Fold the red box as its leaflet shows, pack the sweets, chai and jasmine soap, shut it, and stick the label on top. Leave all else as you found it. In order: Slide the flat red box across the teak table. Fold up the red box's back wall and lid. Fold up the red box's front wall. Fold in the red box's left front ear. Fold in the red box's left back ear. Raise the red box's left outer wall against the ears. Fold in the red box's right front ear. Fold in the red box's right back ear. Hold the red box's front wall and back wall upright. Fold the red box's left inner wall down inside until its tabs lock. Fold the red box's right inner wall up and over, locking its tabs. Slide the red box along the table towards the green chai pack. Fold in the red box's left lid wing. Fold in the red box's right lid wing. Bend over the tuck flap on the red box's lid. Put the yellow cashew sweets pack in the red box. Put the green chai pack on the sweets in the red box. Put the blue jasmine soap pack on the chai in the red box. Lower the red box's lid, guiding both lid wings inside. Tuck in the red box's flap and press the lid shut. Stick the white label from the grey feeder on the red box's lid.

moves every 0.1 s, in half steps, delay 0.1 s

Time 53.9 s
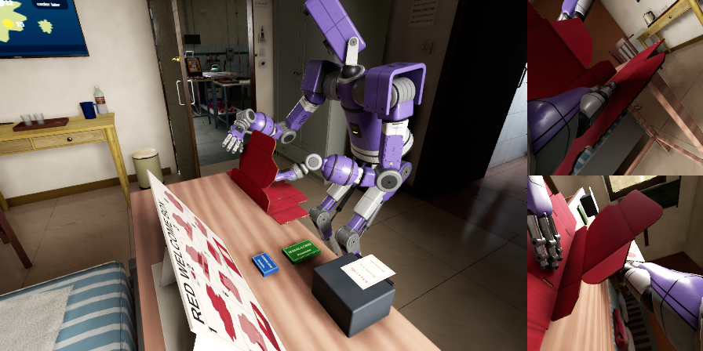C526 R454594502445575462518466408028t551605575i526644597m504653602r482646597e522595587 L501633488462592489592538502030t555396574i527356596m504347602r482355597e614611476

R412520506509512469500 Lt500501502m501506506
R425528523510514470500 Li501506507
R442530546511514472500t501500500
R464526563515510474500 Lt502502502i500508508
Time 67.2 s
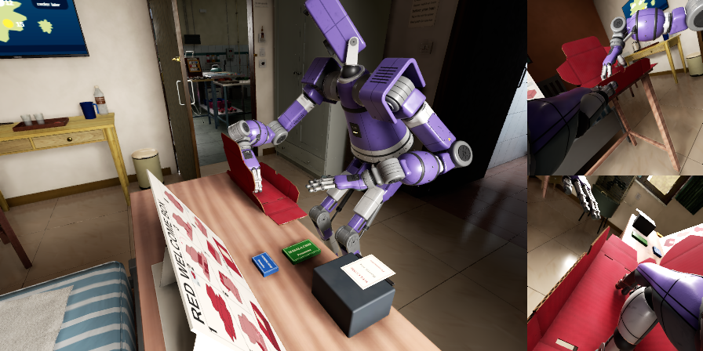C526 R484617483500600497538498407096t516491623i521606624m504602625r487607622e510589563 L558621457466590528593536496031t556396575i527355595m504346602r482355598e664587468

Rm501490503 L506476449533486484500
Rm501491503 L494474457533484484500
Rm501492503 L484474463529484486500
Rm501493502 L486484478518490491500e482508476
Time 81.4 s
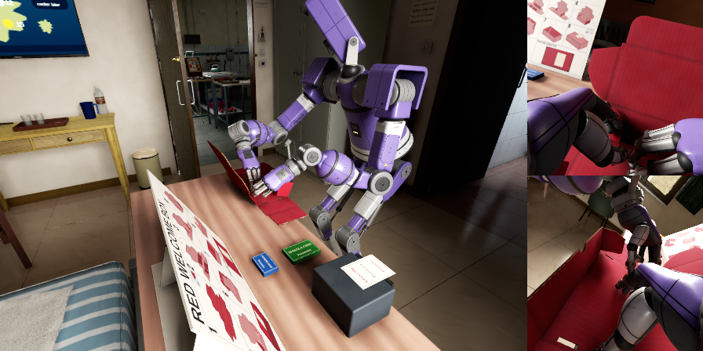C526 R484618483500600498538498408096t516492623i521606624m504606625r487607622e510589564 L489611458441571538554500584029t515476625i524432625m506431625r490459566e599610467

L558474499500518500500i500498500e558488426
L565456487500524500500e554480417
L554442473500526500500e535474417
Rt501500500 L537434458500526500500i500501500e518464411
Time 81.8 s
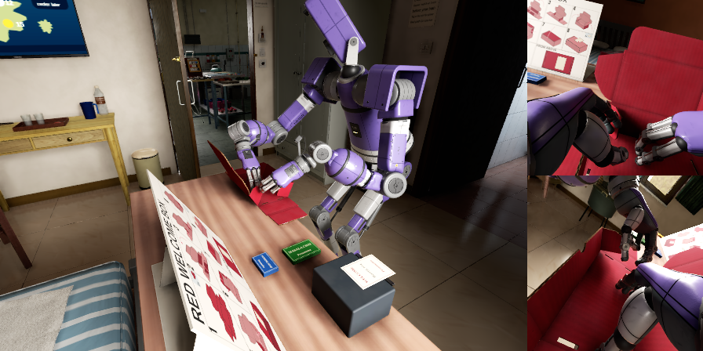C526 R484618483500600498538498408096t516492623i521606624m504606625r487607622e510589564 L499606457445571544563501578030t515476625i524430625m506431625r490459566e608608456

L528434450500524500500e507458413
Rm500497501 L515456464502516499500e501470445
hold
hold
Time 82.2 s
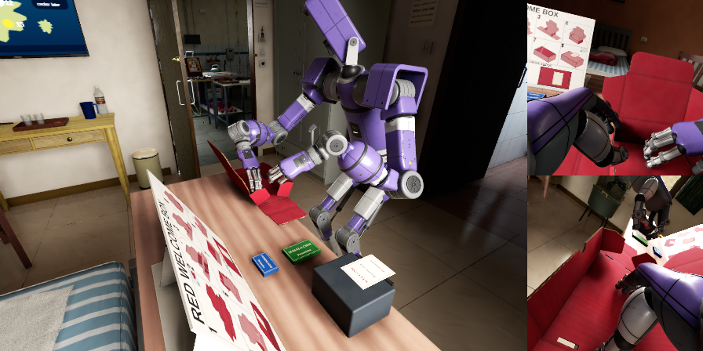C526 R484618483500600498538498408096t516492623i521606624m504606625r487607622e510589564 L505593450452571552574501567030t515476625i524431625m506431625r490459566e610601441

hold
Rm500497502
hold
L498502497
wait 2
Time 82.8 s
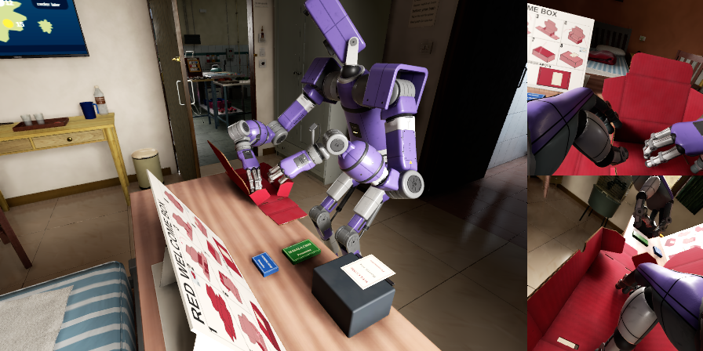C526 R484618483500600498538498408096t516492623i521606624m504607625r487607622e510589564 L505593449453571552574500567030t515476625i524431625m506431625r490459566e610601440

L497502499
hold
hold
Rm500497503
Rt501500500
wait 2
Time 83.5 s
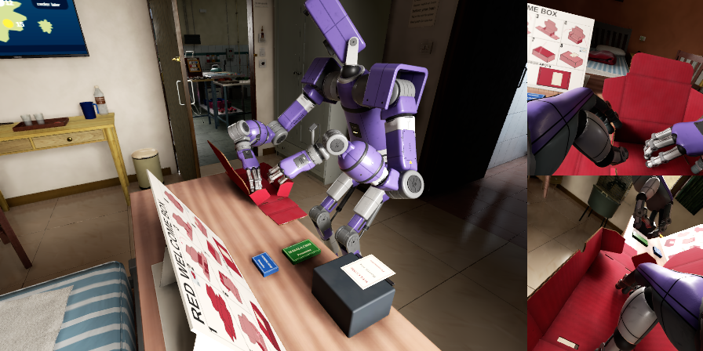C526 R484617483500600497538498408096t516492623i521606624m504607626r487607622e510589564 L505593449453571552574500567030t515476625i524431625m506431625r490459566e610601440

L499502498
hold
Rm500497501
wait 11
Rt502500500
hold
hold
hold
hold
hold
hold
hold
hold
Rm500496502
hold
hold
hold
hold
hold
hold
hold
hold
hold
L532514491508498509500t500504500i500496500m500496500
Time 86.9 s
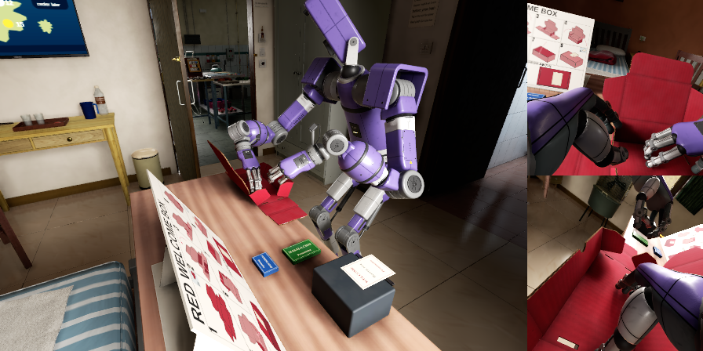C526 R484618483500600498538498408096t516492623i521606624m504606625r487607622e510589564 L505593449453571552574500567030t515476625i524431625m506431625r490459566e610601440

L565526483519496519500t500508500i500492500m500492500
L583532481524494523500
L581532482524492523500
L581532482524492523500
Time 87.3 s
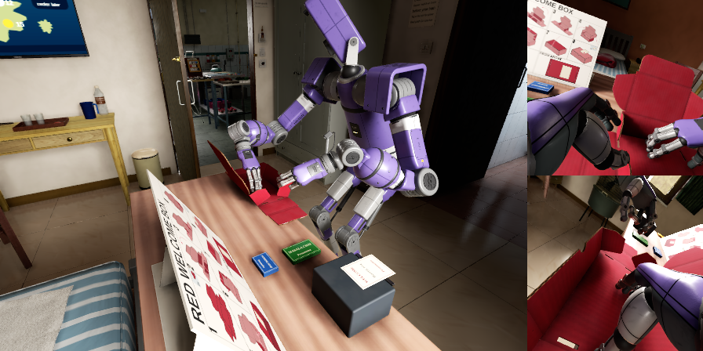C526 R484618483500600498538498408096t516492623i521606624m504606625r487607622e510589564 L513596447446562557573501568041t515481625i524425625m506425626r490459566e628601446

L578532482524494520500
L571530482523492514500
L559530484521492503500
L544528491520492490500
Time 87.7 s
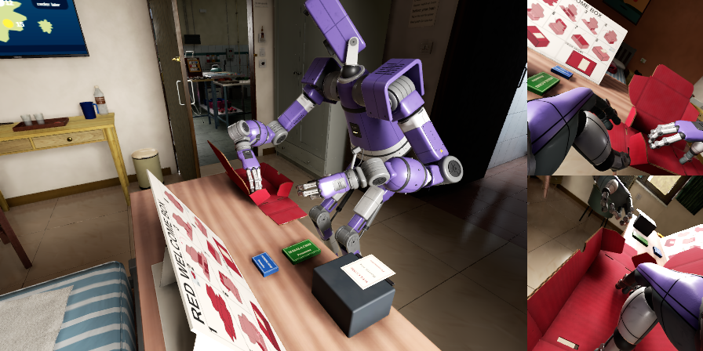C526 R484618483500600498538498408096t516492623i521606624m504606625r487607622e510589564 L531602444434541563569499573045t515483625i524423625m506423626r490459566e650594454

L533526496519492481500
L528526499517492475500
Rt501500500 L523526500515494472500
L519532500514494473500
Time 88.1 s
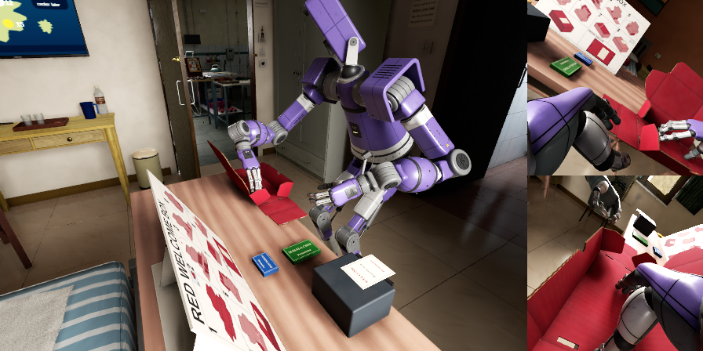C526 R484618483500600498538498408096t516492623i521606624m504606625r487607622e510589564 L540607443434540564563482575046t515483625i524423625m506423626r490459566e657590456

L513538499513494475500
L504550500510496482500
L492558498505498490500
L471556492
